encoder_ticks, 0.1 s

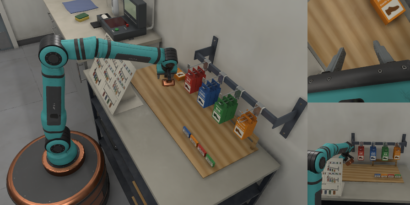R joints 29 6 100 28 71 90, 695 -244 99, 29 34 -89, 79 -62 2, 69. Base. Camera -208 -1056 1031, 51 51 -69, 72 -69 3
2383,2119,3180,2368,2854,3070,69,0,0,2048

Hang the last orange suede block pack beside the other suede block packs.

2292,2179,3095,2255,2871,3083,69,0,0,2048
